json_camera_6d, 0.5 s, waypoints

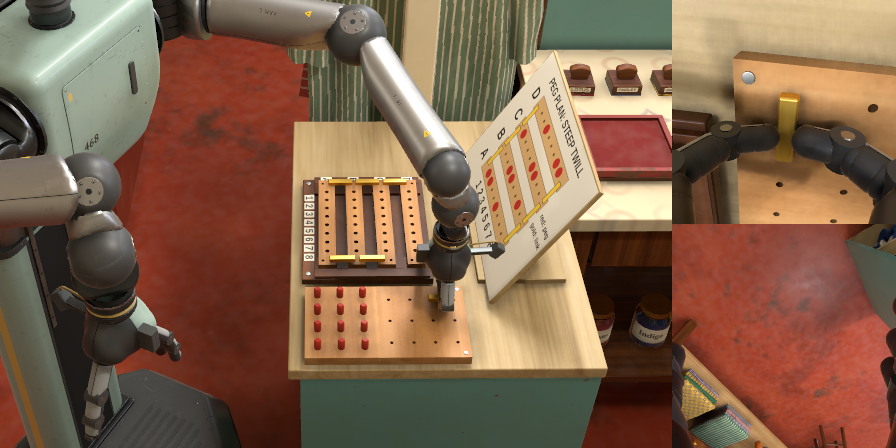R -265 205 1283, -1 74 68, 44 -60 67, 126, tips 0 -75 145, 23 74 147, 0 74 147, -23 74 147. L 188 129 1783, -2 69 73, 2 73 -69, 6, tips 0 14 129, 23 -101 130, 0 -10 130, -23 -100 131. Base. Camera 1300, 1 -74 -67
{"right": {"position": [-0.265, 0.205, 1.283], "rotation": [-0.898, -0.307, 0.316, 0.440, -0.603, 0.665], "gripper": 0.126, "thumb": [0.000, -0.075, 0.145], "index": [0.023, 0.074, 0.147], "middle": [0.000, 0.074, 0.147], "ring": [-0.023, 0.074, 0.147]}, "left": {"position": [0.188, 0.129, 1.783], "rotation": [1.000, -0.005, 0.027, 0.023, 0.727, -0.687], "gripper": 0.006, "thumb": [0.000, 0.014, 0.129], "index": [0.023, -0.101, 0.130], "middle": [0.000, -0.010, 0.130], "ring": [-0.023, -0.100, 0.131]}, "base": [0.000, 0.000, 0.000]}

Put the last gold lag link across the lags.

{"right": {"position": [-0.265, 0.205, 1.283], "rotation": [-0.897, -0.305, 0.319, 0.442, -0.599, 0.668], "gripper": 0.126, "thumb": [0.000, -0.075, 0.145], "index": [0.023, 0.074, 0.147], "middle": [0.000, 0.074, 0.147], "ring": [-0.023, 0.074, 0.147]}, "left": {"position": [0.174, 0.089, 1.771], "rotation": [0.999, -0.011, 0.036, 0.033, 0.729, -0.684], "gripper": 0.000, "thumb": [0.000, 0.013, 0.128], "index": [0.023, -0.092, 0.137], "middle": [0.000, -0.005, 0.128], "ring": [-0.023, -0.090, 0.139]}, "base": [0.000, 0.000, 0.000]}
